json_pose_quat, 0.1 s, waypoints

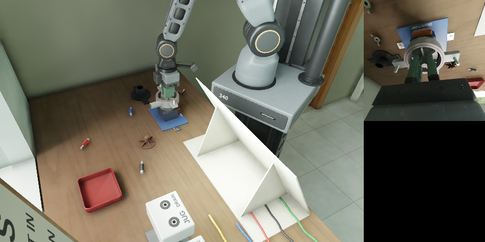R 266 -240 117, 1 -1 -100, 42 91 0, 15. Base. Camera 904 331 722, -59 -47 -66, -62 78 1
{"arm": {"position": [0.266, -0.240, 0.117], "rotation": [0.005, 0.214, 0.977, -0.003], "gripper": 0.015}, "base": [0.000, 0.000, 0.000]}

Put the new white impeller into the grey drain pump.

{"arm": {"gripper": 0.028}, "base": [0.000, 0.000, 0.001]}
